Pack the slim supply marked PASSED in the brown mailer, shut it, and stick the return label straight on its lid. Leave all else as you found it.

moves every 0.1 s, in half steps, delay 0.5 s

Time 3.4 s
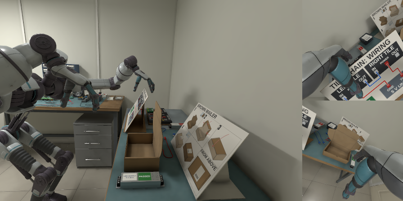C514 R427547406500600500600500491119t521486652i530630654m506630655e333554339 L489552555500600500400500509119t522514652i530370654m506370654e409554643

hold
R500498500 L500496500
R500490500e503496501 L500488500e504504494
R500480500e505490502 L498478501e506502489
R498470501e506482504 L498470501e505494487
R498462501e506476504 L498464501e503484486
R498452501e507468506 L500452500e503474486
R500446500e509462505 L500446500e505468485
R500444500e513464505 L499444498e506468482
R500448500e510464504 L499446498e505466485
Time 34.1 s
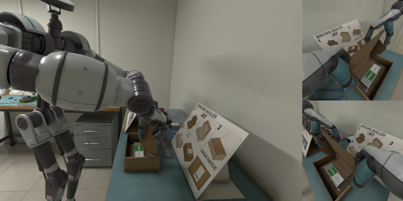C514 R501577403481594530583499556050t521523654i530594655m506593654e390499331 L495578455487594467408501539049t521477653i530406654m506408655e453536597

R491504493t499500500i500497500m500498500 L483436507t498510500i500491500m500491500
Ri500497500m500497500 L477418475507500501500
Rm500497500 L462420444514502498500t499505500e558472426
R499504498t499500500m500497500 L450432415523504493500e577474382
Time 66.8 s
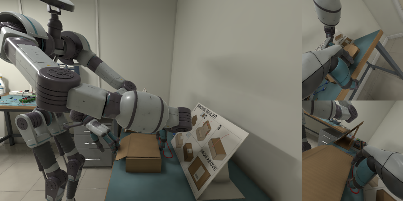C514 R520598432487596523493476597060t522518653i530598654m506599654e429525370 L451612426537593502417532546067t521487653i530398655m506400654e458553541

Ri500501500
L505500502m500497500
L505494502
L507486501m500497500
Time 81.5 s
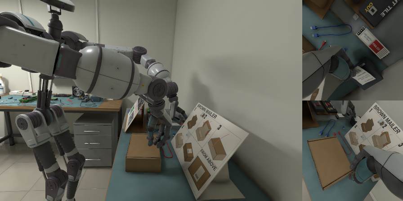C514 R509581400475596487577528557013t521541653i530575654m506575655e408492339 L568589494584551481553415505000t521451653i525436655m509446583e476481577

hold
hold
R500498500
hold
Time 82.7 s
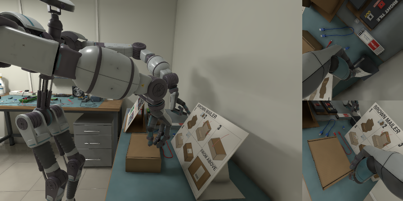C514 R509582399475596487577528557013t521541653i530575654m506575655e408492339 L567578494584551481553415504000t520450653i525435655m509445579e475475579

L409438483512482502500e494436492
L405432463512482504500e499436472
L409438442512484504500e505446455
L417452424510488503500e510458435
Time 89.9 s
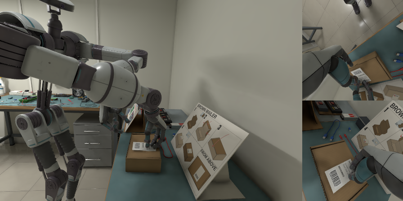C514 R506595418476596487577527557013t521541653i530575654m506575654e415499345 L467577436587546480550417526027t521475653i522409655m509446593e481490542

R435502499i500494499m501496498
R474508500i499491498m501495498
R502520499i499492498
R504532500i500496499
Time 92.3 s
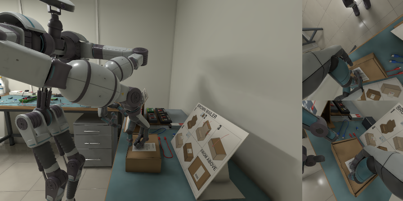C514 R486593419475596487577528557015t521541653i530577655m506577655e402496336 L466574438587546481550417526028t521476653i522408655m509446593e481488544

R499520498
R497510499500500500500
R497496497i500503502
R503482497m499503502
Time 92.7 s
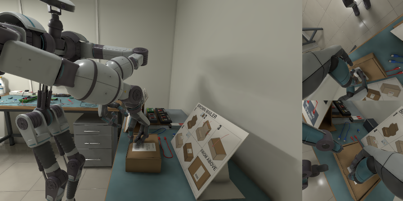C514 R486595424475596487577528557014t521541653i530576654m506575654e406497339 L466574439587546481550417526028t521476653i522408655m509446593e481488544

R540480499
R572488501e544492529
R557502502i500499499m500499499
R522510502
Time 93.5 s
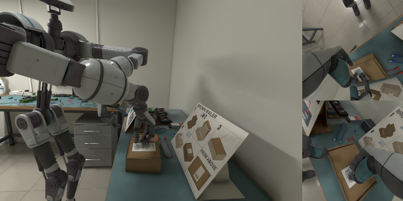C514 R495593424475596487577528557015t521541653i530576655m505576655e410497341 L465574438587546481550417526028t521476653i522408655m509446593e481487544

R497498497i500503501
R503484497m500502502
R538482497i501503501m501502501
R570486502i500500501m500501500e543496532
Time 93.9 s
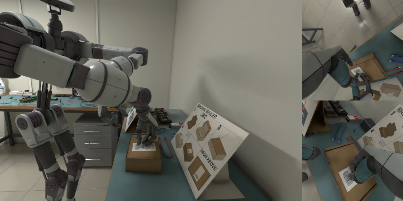C514 R496595425476596487577527557012t522541653i530573654m506574653e412498343 L465574439587546481550417526028t521476653i522408655m509446593e481487544

R555500503i500499500
R522512502
R499522498m500499500
R497526497
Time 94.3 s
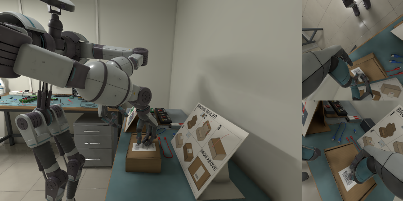C514 R496594424475596487577527557014t522541653i530576654m506575655e411497342 L466575439587546481550417526028t521476653i522408655m509446593e481488544

R495520498
R495514498i500502501
R494492492i500503501m500502501
R493468483t500498500i500505501m500505501
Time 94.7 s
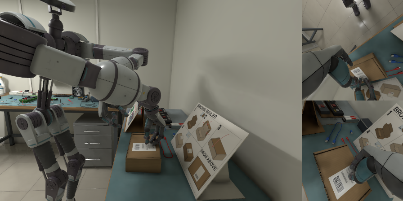C514 R506595425475596487577528557013t522541653i530574654m506575654e417498347 L466574439587546481550417526028t521476653i522408655m509446593e481488544

R493442457t500494500i500508500m500508500e472466475
R490426433t500491500i500509500m500509500e460458465
R487424415t500490500i500509500m500509500e448460458
R482430410t500490500i500509500m500509500e445468460
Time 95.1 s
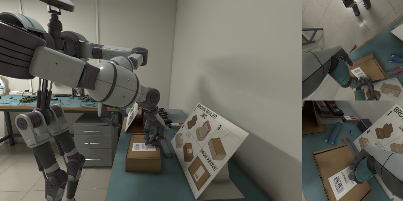C514 R505595425476596487577527557013t522541653i530574654m506574654e417498347 L465575439587546481550417526028t521476653i522408655m509446593e481488544

R487426406m500506500e444466463
R489426409m500503500
R490450435
R494470464
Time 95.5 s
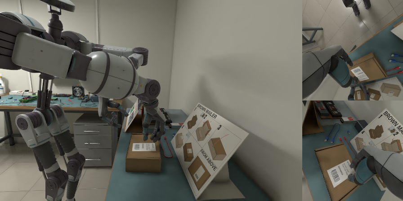C514 R503582413476596487577527557032t521532653i530584655m506585655e409491340 L465574439587546481550417526028t521476653i522408655m509446593e481488544

R498488486
hold
hold
hold
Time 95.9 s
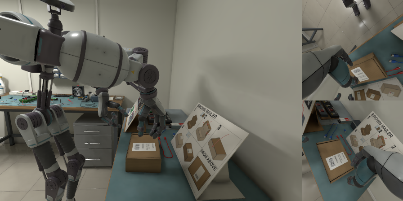C514 R501569397476596487577527557044t521526653i530590655m506590655e400487334 L466575438587546481550417526028t521476653i522408655m509446593e481487544

R500500500
hold
hold
hold
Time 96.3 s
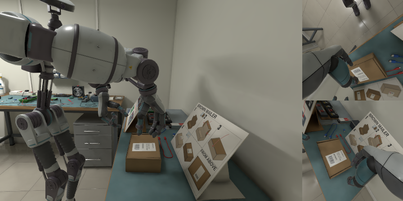C514 R500567394476596487577527557044t521526653i530590655m506590655e397485333 L466574439587546481550417526028t521476653i522408655m509446593e481488544

hold
R500500500
hold
hold
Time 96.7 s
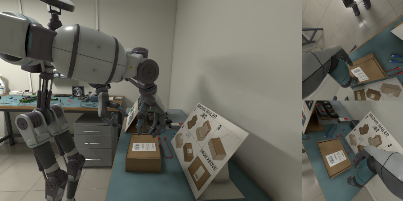C514 R500567394476596487577527557044t521526653i530590655m506590655e397485333 L466574439587546481550417526028t521476653i522408655m509446593e481488544

hold
hold
hold
hold
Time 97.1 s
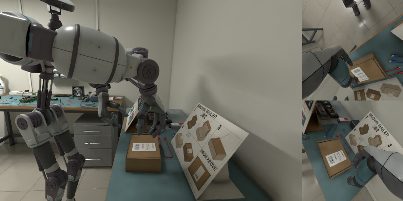C514 R500567394476596487577527557044t521526653i530590655m506590655e397485333 L466574439587546481550417526028t521476653i522408655m509446593e481488544

hold
hold
hold
hold
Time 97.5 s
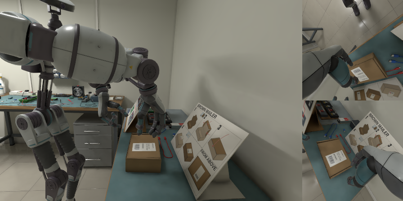C514 R500567394476596487577527557044t521526653i530590655m506590655e397485333 L466574439587546481550417526028t521476653i522408655m509446593e481488544

done
